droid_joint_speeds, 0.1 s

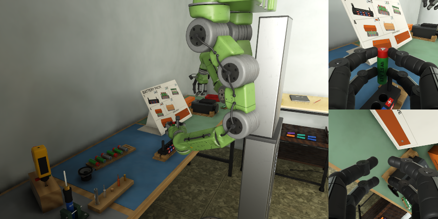R joints 41 -25 44 110 54 -140 54, 356 -433 217, 26 -22 -94, 72 -61 34, 14, tips 18 -15 147, 18 15 146, -18 15 147, -18 -15 146. L joints -16 -49 28 84 128 -49 -24, 331 -33 125, 60 -80 -7, -80 -60 -2, 11, tips 18 12 145, 18 -14 146, -18 -14 146, -18 12 145. Torso joints 785. Base. Camera -221 1023 599, 48 -82 -30, -87 -50 -2

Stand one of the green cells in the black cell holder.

[0.01, 0.00, 0.00, 0.01, 0.00, 0.00, 0.00, 0.88, 0.000, 0.000, 0.000, 0.000, 0.000, 0.000, 0.000, 0.000, 0.000, 0.000, 0.000, 0.000, -0.02, 0.16, -0.14, -0.18, 0.19, -0.08, -0.19, 1.00, 0.000, 0.000, 0.000, 0.000, 0.000, 0.000, 0.000, 0.000, 0.000, 0.000, 0.000, 0.000, 0.000, 0.000, 0.000, 0.00]
